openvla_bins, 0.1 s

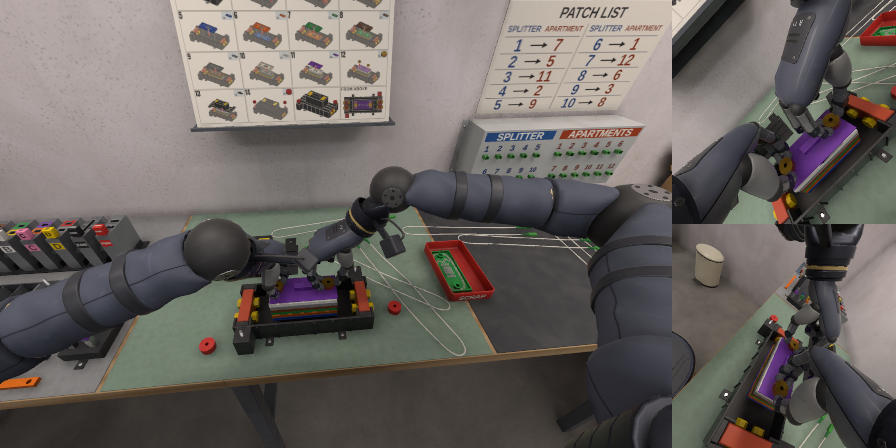R -12 112 535, 1 78 63, -100 4 -4, 16, tips 14 33 123, 24 65 125, 6 63 125, -10 40 63, -21 39 57. L -114 120 526, -1 78 62, -11 62 -78, 17, tips 16 -31 124, 23 -63 125, 6 -64 124, -10 -41 64, -22 -39 58. Base. Head -20 39. Camera 519, 0 -78 -62

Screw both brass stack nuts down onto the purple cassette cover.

128 128 128 128 151 147 2 128 128 128 128 128 128 128 128 128 128 128 128 128 128 127 128 128 128 128 152 147 4 128 128 128 128 129 128 128 128 128 128 128 127 128 128 128 128 128 128 128 128
